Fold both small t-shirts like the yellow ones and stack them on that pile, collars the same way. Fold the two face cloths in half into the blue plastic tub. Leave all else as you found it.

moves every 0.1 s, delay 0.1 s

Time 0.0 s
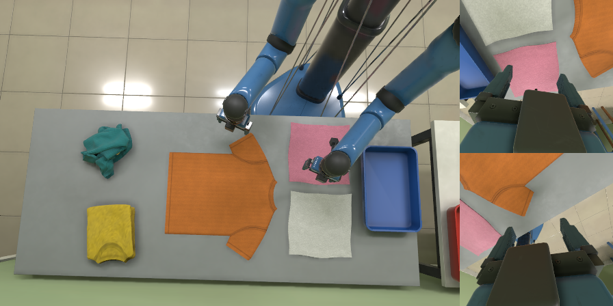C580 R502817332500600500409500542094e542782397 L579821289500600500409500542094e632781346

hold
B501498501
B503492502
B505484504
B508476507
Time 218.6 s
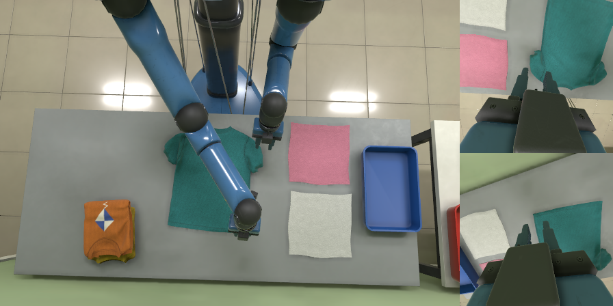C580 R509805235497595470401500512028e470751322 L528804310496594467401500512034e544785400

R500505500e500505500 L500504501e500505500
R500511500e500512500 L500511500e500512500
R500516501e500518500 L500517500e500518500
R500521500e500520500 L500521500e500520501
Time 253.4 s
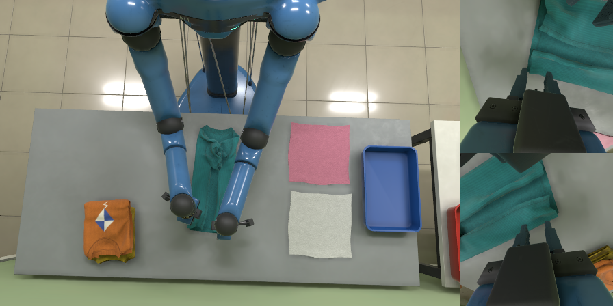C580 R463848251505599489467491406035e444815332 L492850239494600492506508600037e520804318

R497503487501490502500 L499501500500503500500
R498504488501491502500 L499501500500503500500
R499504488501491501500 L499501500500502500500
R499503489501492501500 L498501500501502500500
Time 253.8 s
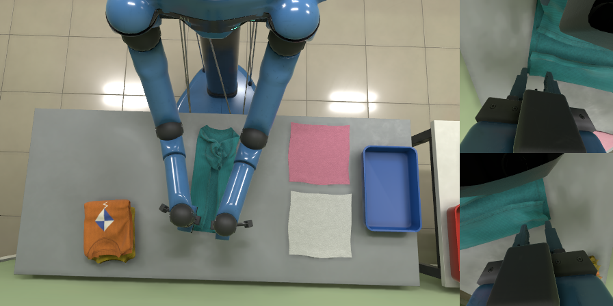C580 R462850245504600492482493402035e444811326 L491851239494600493510508599037e520804318

R499501493
R500500498500499500500
hold
hold
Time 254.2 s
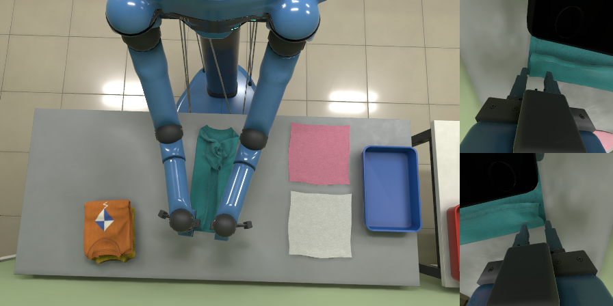C580 R462851242504600493488494401035e445808323 L491851239494600494512507599037e519803317

hold
R500504500 L500504500
R500508500501500500500 L500508500501500499500
R501512501503500500500 L500511500502500499500
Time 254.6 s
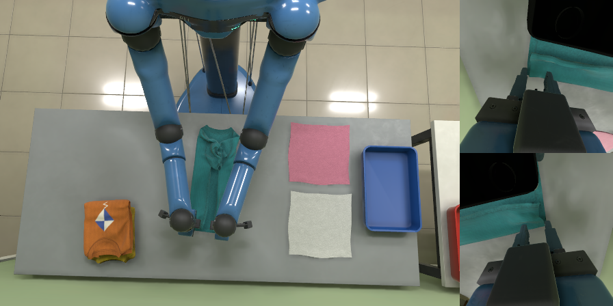C580 R462852242504600493488494401035e445808323 L491852239494600494512507599037e519803318

R501514500503499500500 L500513500502500499500
R501515501503499501500 L500515501503500499500
R501514501502500501500 L500514500
R501512501502500500500 L500511500502500499500
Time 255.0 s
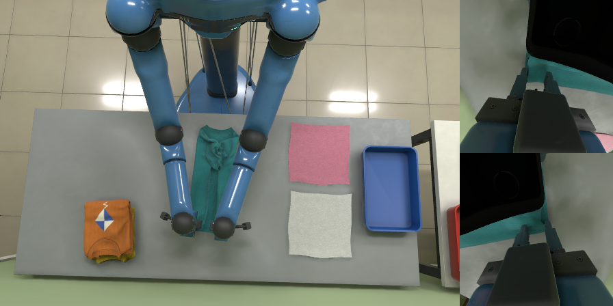C580 R462858242504600498488498401035e445807322 L491858239496600498512503599037e519802316

R500509501 L500509501
hold
L500501500500500500497
R500500500 L500500500500500500496
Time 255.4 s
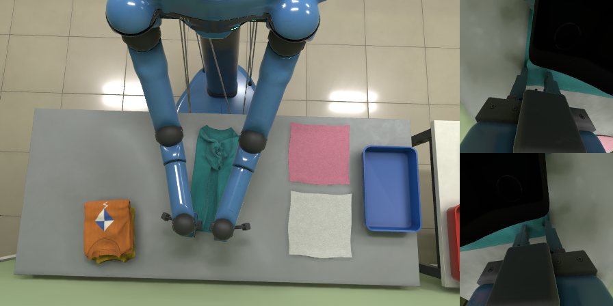C580 R462862242504600499488500401035e445806321 L491862239497600499512501599037e518800315

R500500500 L500500500500500500509
hold
L500499500
hold
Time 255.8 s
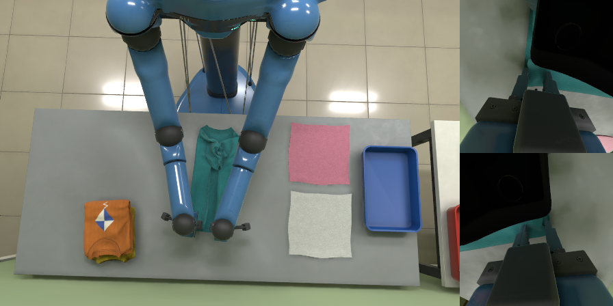C580 R462862242504600499488500401035e445806321 L491862239497600500512501599033e518800315

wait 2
L500500500
R500502500 L500502500
R500503500 L500503500
R500503500 L500503501
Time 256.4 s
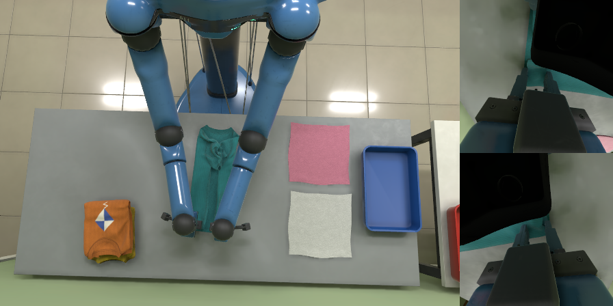C580 R462862242504600499488500401035e445806321 L491862239497600500512501599035e518800315

L500502501
L500502500
R500502500 L500503500
hold
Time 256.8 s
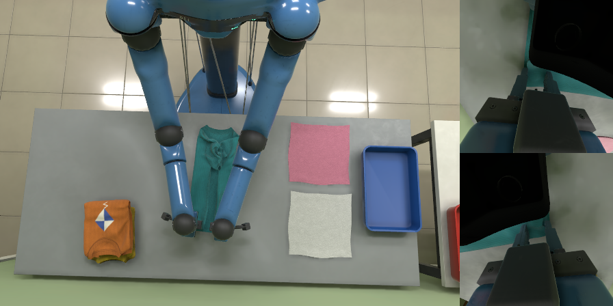C580 R462862242504600499488500401035e445806321 L491863239497600499512501599035e518800315

R500503500
R500503500501500500500
R500502501501500500495 L500503501500500500494
hold
R500503502500500500490 L500503502500500500490
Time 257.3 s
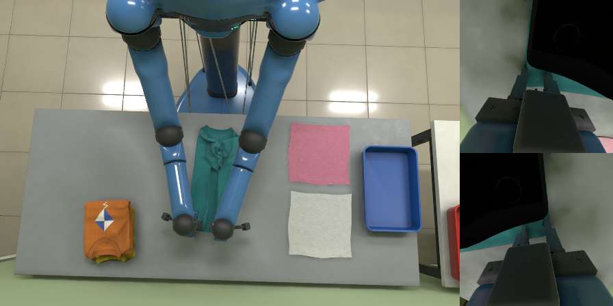C580 R463862242504600500488500401035e445806321 L491863239497600499512501599035e518800315

R501503503 L500503504501500500490
R501503504500500500490 L500503504501500500490
R500503504 L501503503500500500492
R500504504500500500491 L501503504500500500490
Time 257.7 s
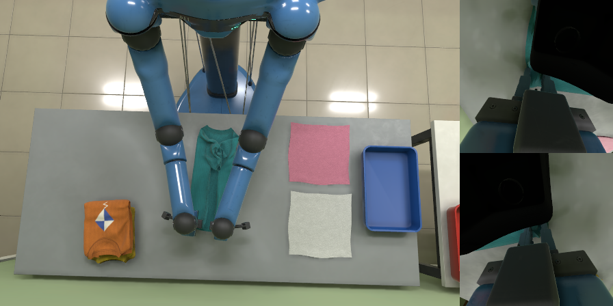C580 R463863243504600499488500401020e445807322 L491863240497600500512501599026e518801315

R500504504 L501504505500500500490
R500503504501500500496 L500504504500500500492
R501504504 L500504504
R501504503501500500495 L501504504
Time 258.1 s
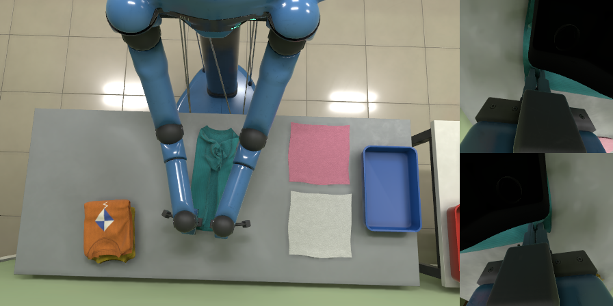C580 R463863245503600499488500401006e445808323 L491863241497600499512502599007e519803317

R500504503
hold
R500504502 L500503502
hold
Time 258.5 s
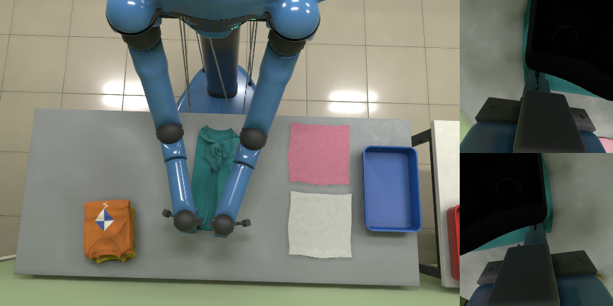C580 R463863245503600500488500401003e445808324 L491863242497600499512502599007e519804318

hold
R500505501 L500504501
hold
L500503501
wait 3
R500499502499500500500 L500499501
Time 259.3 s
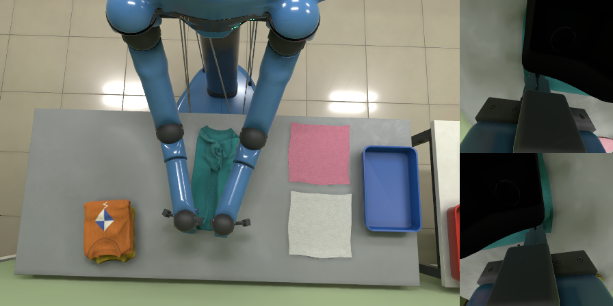C580 R463863246503600500488500401003e445808324 L491863242497600499512502599007e519804318

R500494503 L501493502500500500500
R500489503498500500500 L501488503498500500495
R500483504496501500500 L500484504497500501500
R501480505495501500500 L500481506497500501500
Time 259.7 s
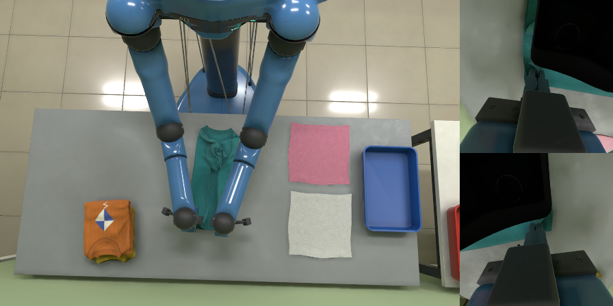C580 R463859246503600497488497401003e445810326 L491859243496600497512503599006e519805320

R501480507495500501500 L501479507496500501500
R501480509495500501500 L501480509495500501500
R501480512494500500500 L501480511494500501500
R502480514493500500500 L502481514494500502500
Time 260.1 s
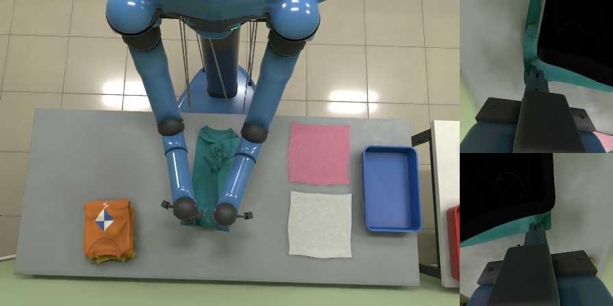C580 R463850250503599488488489401003e445814331 L492850246494599490512511599004e521810324

R502482516493500500500 L502481516493500502500
R502484517493500499500 L502483517493500502500
R502486516493500499500 L502486517494500502500
R502489514495500500500 L502490514495500502500
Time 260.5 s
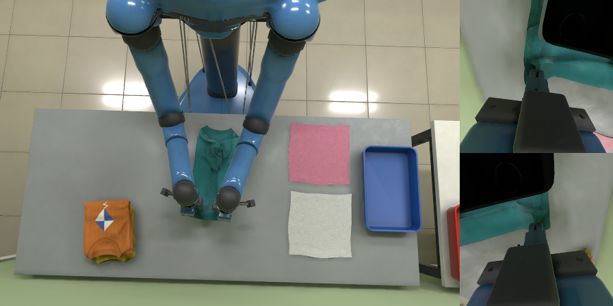C580 R464842257504597477488477403003e444819339 L492842253491597479511521597004e523817333

R501492511496500500500 L501492510496500501500
R500496506 L500496506497500501500
L500499502
L500500500500500500500
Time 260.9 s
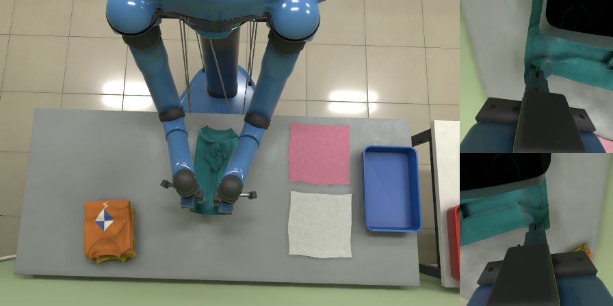C580 R465839261504596472488473405003e444822344 L493839257489596474511527596004e524820338

hold
hold
hold
R501496505497500500500 L500496505498500501500
R502493510495500499500 L501493510495500501500
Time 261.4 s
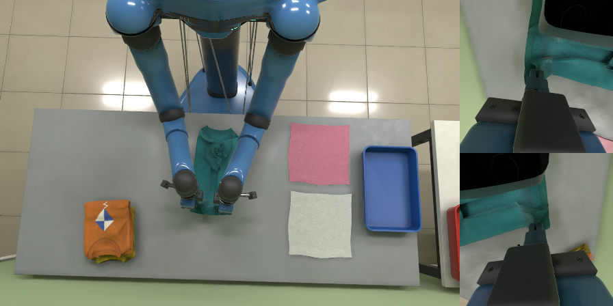C580 R465839261504596472488473405003e444823345 L493839257489596474510527596004e525821339

R502491514494500499500 L502492514494500502500
R502491516493500499500 L502491516494500502500
R502491518493500499500 L502491518493500502500
R502490519493500499500 L502491519493500503500
